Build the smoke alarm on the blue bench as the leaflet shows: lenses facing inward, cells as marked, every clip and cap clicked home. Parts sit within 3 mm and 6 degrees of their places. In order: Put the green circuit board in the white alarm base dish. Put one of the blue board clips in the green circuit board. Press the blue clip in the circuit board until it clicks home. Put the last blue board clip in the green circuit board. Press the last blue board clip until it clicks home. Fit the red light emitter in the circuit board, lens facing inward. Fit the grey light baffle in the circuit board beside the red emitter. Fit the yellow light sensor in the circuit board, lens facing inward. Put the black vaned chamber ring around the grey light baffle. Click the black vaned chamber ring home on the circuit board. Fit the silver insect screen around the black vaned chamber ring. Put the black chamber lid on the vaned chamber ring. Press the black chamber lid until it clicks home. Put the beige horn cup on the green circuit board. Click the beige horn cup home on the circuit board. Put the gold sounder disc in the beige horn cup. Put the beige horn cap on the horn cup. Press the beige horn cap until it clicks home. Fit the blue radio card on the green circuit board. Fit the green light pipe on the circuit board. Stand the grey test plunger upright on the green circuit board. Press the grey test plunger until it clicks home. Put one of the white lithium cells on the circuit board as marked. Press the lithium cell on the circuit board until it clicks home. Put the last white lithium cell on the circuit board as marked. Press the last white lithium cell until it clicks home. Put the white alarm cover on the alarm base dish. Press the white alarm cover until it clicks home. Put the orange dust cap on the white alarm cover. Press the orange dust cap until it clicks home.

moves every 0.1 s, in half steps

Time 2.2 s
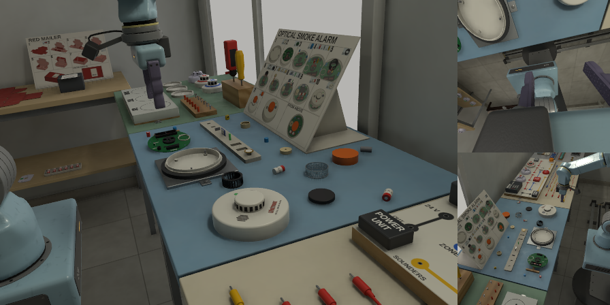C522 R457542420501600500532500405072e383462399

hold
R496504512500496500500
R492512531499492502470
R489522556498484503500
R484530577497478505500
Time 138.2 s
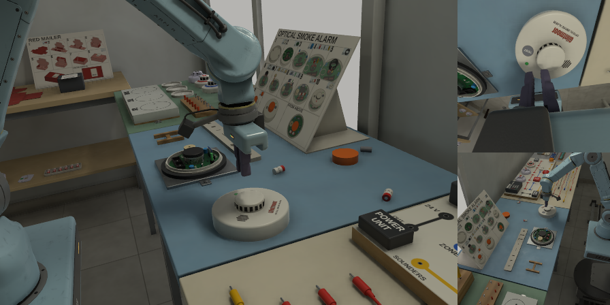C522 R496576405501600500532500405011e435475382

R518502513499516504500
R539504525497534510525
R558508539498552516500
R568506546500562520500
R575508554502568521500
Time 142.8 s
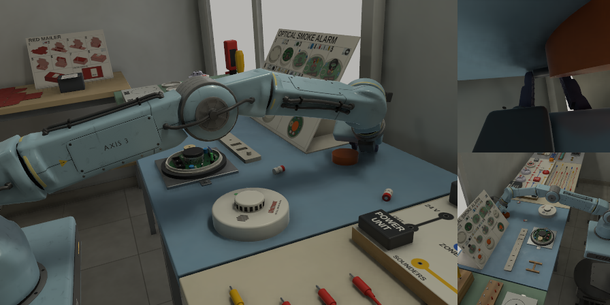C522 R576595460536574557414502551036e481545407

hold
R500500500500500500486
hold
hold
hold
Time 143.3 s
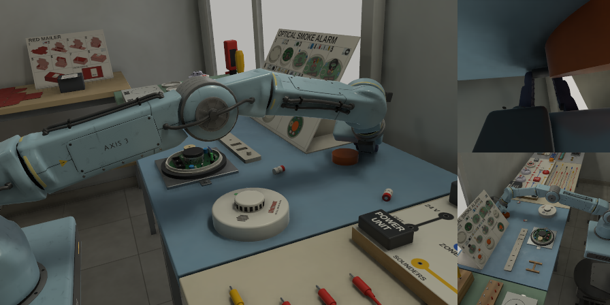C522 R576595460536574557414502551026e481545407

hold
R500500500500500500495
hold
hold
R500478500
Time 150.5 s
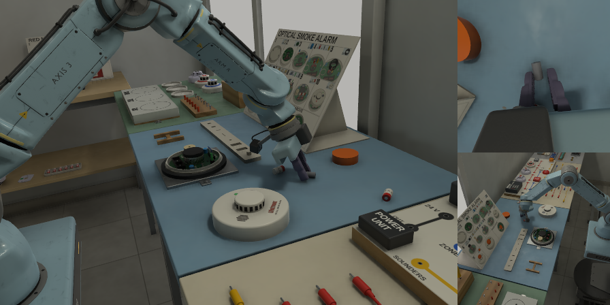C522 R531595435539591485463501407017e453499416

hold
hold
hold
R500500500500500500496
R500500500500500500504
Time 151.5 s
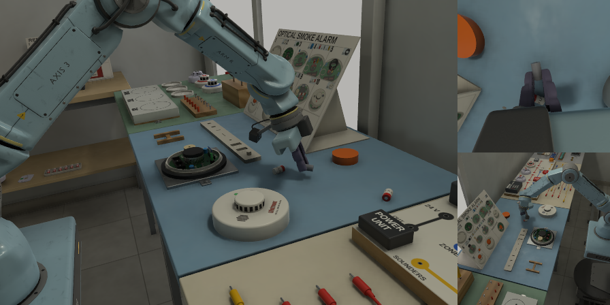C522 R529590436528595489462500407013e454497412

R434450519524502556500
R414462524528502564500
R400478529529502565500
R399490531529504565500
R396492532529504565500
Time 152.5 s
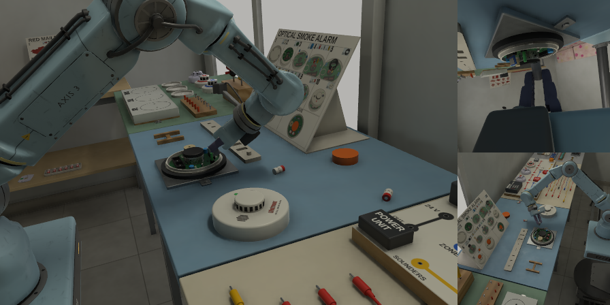C522 R479580451428559536456502410013e466502389

R441508517519502543500
R466516510512502528500
R482518504508502516500
R494514501
R500510500
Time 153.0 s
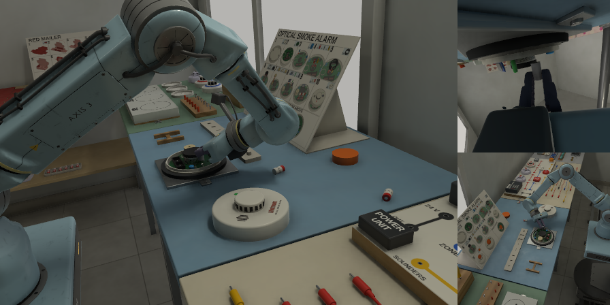C522 R473583453419542542455502411013e472510386

hold
hold
hold
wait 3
R500508500500498500500
R500514500
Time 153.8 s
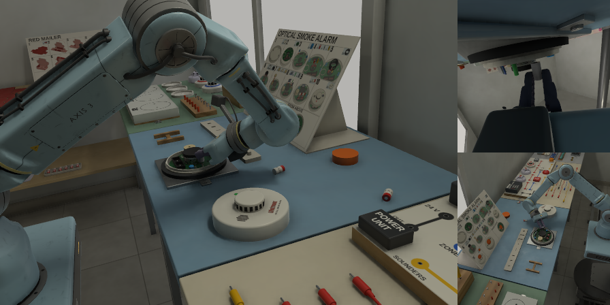C522 R473585453419542541455501411013e472510386

R502516501
R500512500
R500510500
R500510500
hold
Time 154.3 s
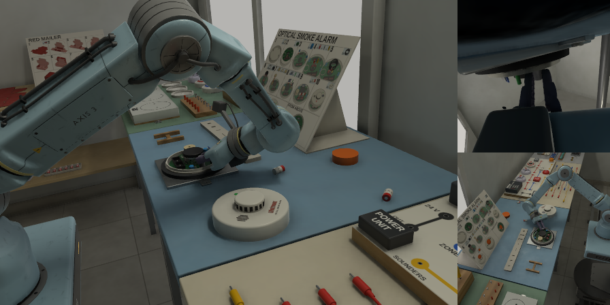C522 R473588453419542541455501411013e473513387

hold
R500502500
hold
R500502500500500500510
R500502500500500500506
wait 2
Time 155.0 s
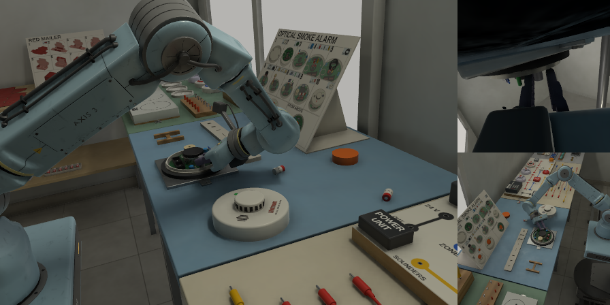C522 R473588453419542541455501411019e473513387

R500496500
R502480501
R500466503500500497500
R499476502497500488500
R497492498489500475500
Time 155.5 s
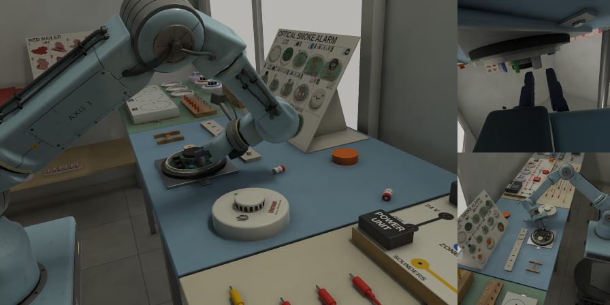C522 R473584453420544541455502411019e470508387

R495502497477500456500
R493502495470498439500
R496502495466498434500
R500504493468500438500
R500506493470500439500
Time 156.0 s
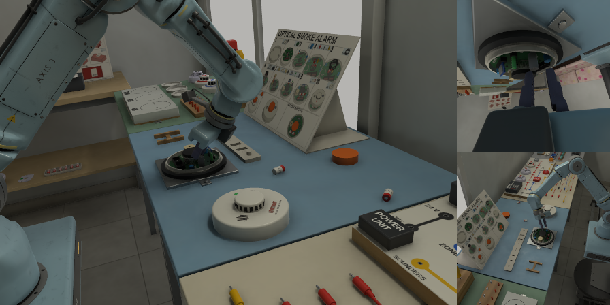C522 R473584452455586523457501410019e450488397

R499506492470500442500
R500504493469500441500
R502502494472502446500e426470541
R501504496483500466500
R501510498494500488500
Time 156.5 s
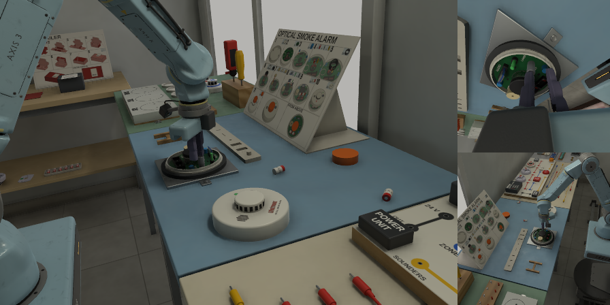C522 R472585450500600501457501410019e431478407

R502516501
R500518500
R498526499
R498532499
R498532499
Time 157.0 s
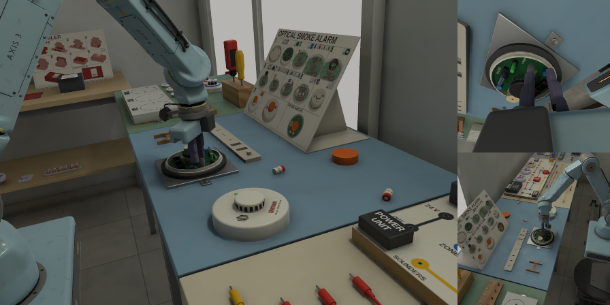C522 R473586450502600501457502410019e431478408

hold
hold
R498514499
R500496500498494503500
R510480497499470502500
R521470495500444500514
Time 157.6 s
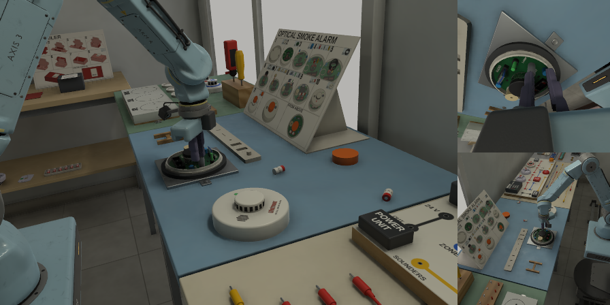C522 R473584450501600501466501406019e431478407

R532474493500430500500
R539486491499428502500
R544496490499428502500
R544500490500426500500
R544504490500426500500
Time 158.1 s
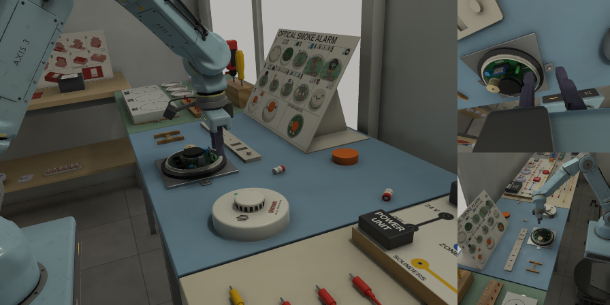C522 R484580447501600500532500405033e438480401

R543504489500426500500
R544504490500428500500e541522473
R543504491500428500500
R546506491500426500500
R544506490500426500500
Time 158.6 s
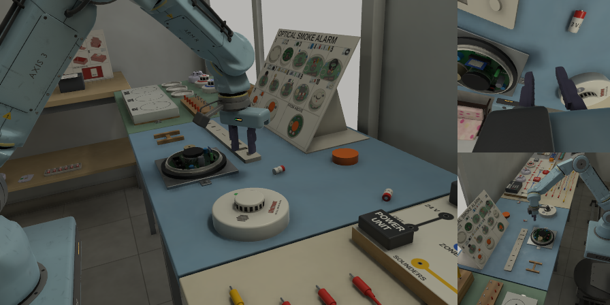C522 R496582445500600500585500447033e449486395

R545504488501426498500
R544504490503426500500
R543506491500426500500
R544510490500426500500
R541514490500428500500
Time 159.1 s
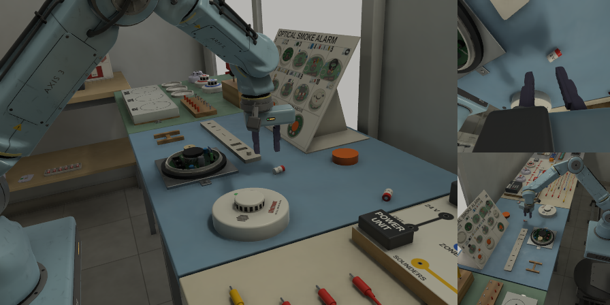C522 R508583442500600500599500514033e459494390

R539516491501430498500
R526522494501442498500
R513522495500462500500
R506518499500480500500
R502510501
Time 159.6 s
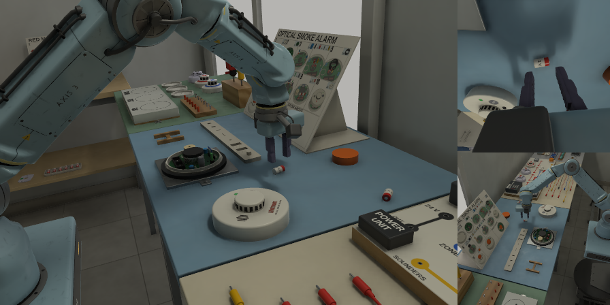C522 R514588440501600500583499555033e464500387

hold
R500502500500500500500
hold
hold
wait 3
R499510502
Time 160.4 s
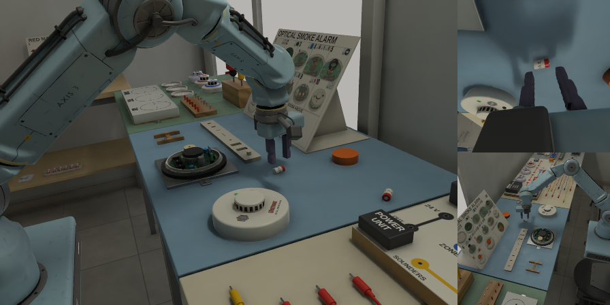C522 R514589440501600500583499556033e465500387

R499520502
R499524502500502500500
R499520502
R502514501
hold
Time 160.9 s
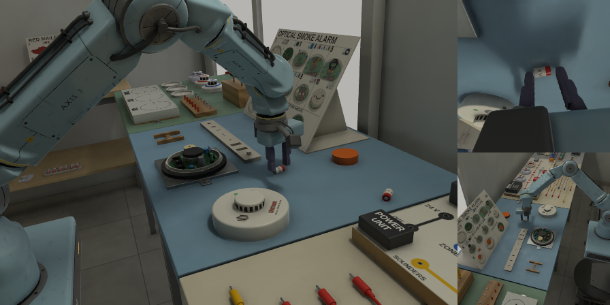C522 R514594441501600500584499555033e466503388

hold
R500500500500500500488
hold
hold
hold
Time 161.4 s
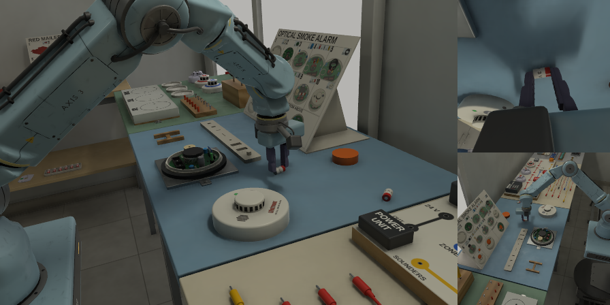C522 R514594441501600500584499555025e466503388

hold
R500500500500500500494
hold
hold
R497480500500512500500
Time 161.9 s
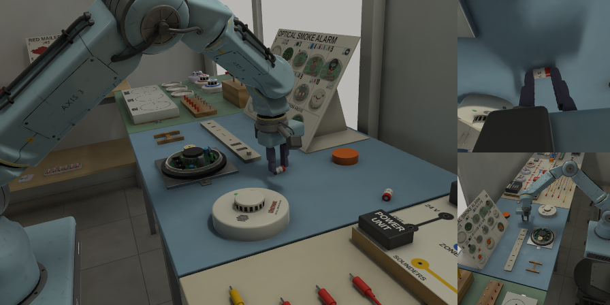C522 R514594441501600500584499555025e466503388

R493458503500526500500
R475444507500544500500
R456446513499558502500e459454505
R437458519499566502500
R425478522500566500500
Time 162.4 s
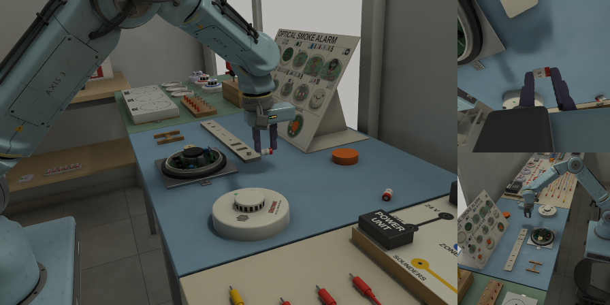C522 R505582443501600500599499514025e457492390

R421492525500568500500
R421496525500568500500
R421498525500568500500
R417496524500568500500
R418496525500568500500
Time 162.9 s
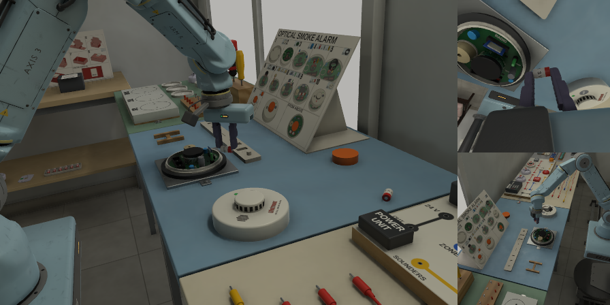C522 R484580450501600501588499453025e443482397

R418498525500568500500
R421500525500568500500
R422502523500566500500
R436508518499556502500
R451514514499546502500
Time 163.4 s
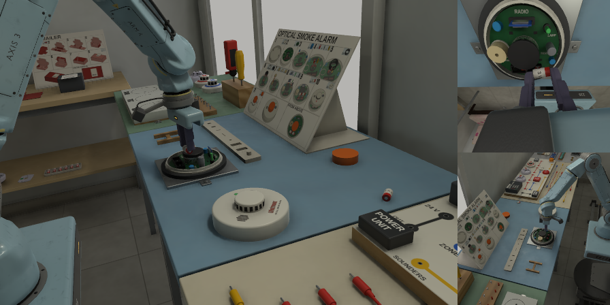C522 R464580456502600501551500414025e430476404

R471518509502530501500
R488518503500516500500
R497516500500508500500
hold
R500502500
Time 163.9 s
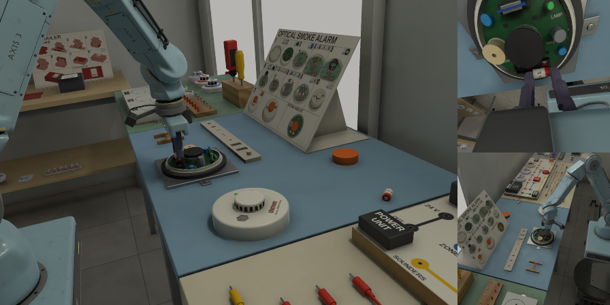C522 R459585457501600501532500405025e429477407

hold
hold
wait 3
R500510500
R499518502
R499518502
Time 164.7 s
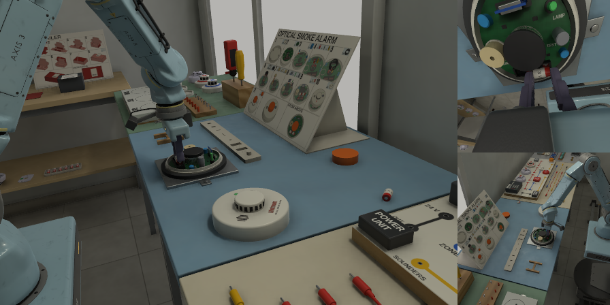C522 R459587458501600501532500405025e430478408

R500512500
hold
hold
R500502500500502500510
R500502500500502500505
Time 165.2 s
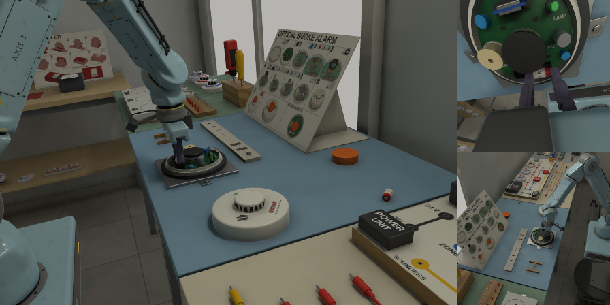C522 R459588458501600501531500405028e430478409

R500502500500500500500
hold
hold
R500494500
R499486502
R501486498
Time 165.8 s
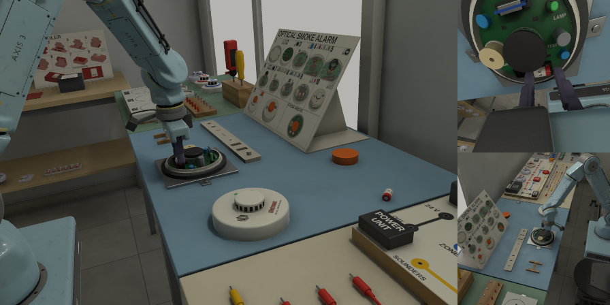C522 R459587458501600500532500405030e430478408

R502492494
R504498483500502500500
R507500473
R506504477500502500500
R503508490
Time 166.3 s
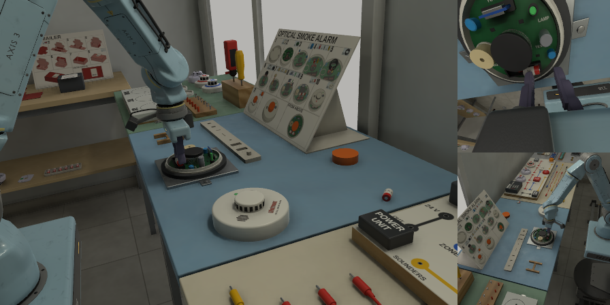C522 R460586453501600501530500405030e429476406

R498516499
R500522500
R500528500
R500532500e520516510
R500532500
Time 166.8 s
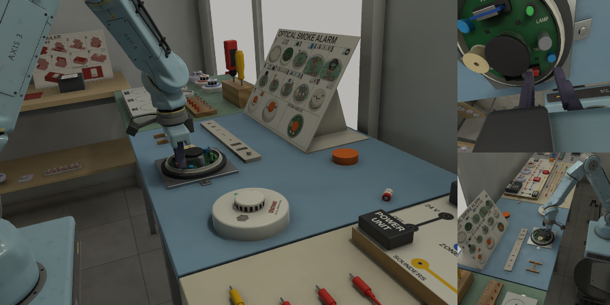C522 R460589453502600501530501405030e431477406

R500532500
hold
hold
R500510500
R504488498498502503503
R528460488498510499500
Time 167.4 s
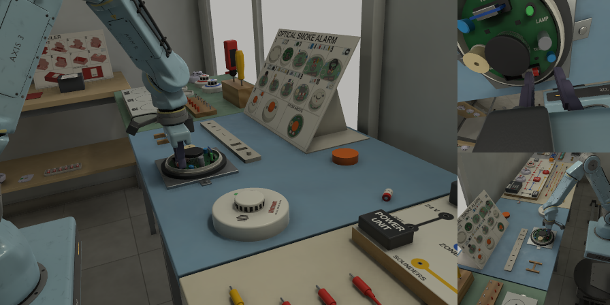C522 R460588453501600501530500405033e431477405

R553440477501518496500
R578456467501522496500
R591484462501522498500
R597498461500522497500
R599500458501522496500
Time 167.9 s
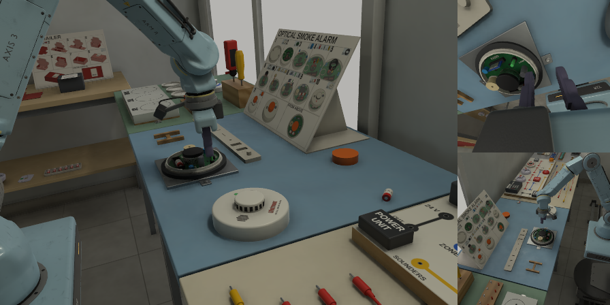C522 R481579444504600500511500401033e434477399

R596502458501522496500
R596502458501522496500
R596500458500522497500
R599502458500522497500
R596502458499522494500
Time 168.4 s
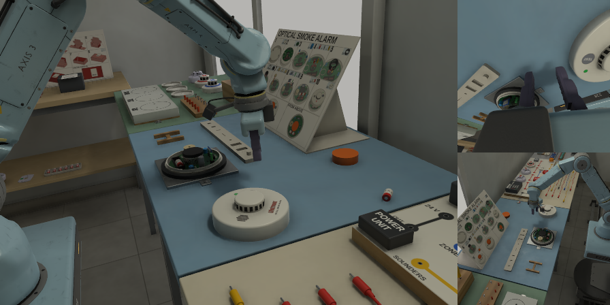C522 R508579433507600499490500400033e446484397

R595502460499522494500
R596502458500522497500
R597502457500522497500
R596500458499522494500
R596500458499522494500
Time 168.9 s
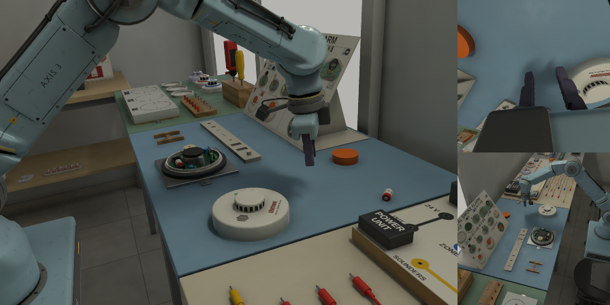C522 R534579421510599497470500405033e459496396

R596502458500522497500
R595504457500522497500
R590506461498520496500
R580510467498518496500
R567518472498516496500
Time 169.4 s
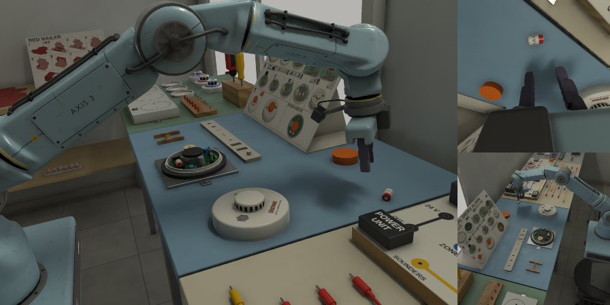C522 R558581410511599493452499412033e474516396

R550530479500514497500
R528532488500510497500
R512528497500506497500
R503518500
R500510500
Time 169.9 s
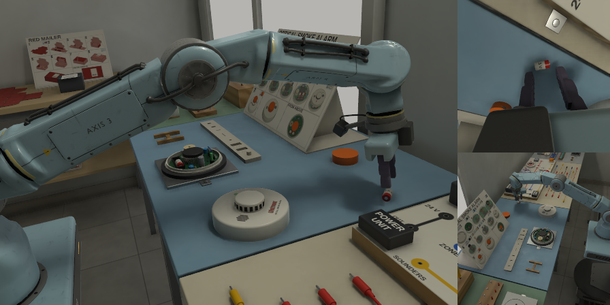C522 R565588407513599492445500416033e479528396

R500504500
hold
hold
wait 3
R498510499500498500500
R497520500500496500500
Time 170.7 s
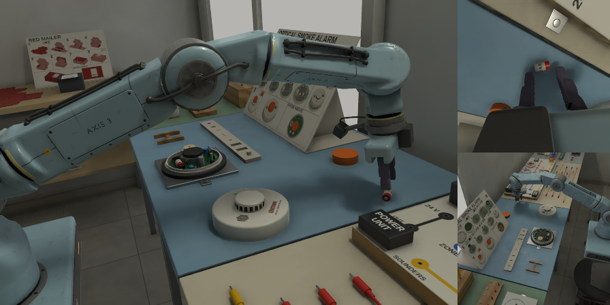C522 R565589407513599492446500416033e479528395

R499524502
R500520500
R500514497
R500506497
hold
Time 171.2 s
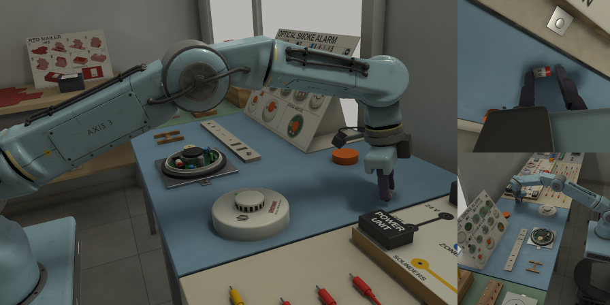C522 R565594407513599492447500415033e479528395

hold
R500500500500500500488
hold
hold
hold
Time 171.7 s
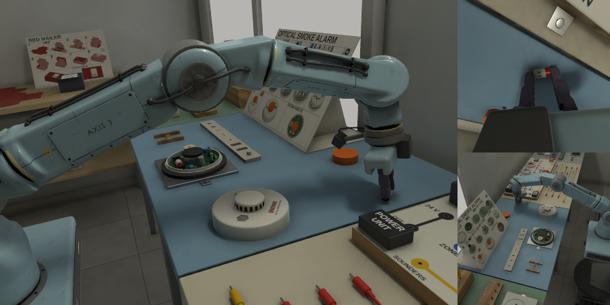C522 R565594407513599492447500415025e479528395

hold
R500500500500500500493
R500500500500500500504
hold
hold
